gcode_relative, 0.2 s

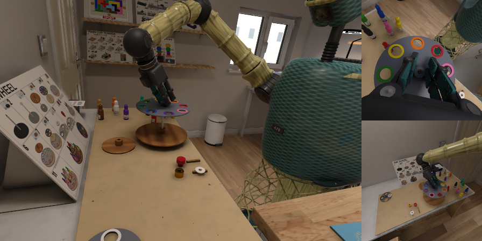R 654 -143 1065, -52 -24 -82, -42 91 0, 27. Camera 882 577 1282, -36 -86 -38, -93 35 9

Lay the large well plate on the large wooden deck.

G91 G1 X-0.1 Y0.9 Z-10.9 A0.0 B0.0 C0.0 S19.4
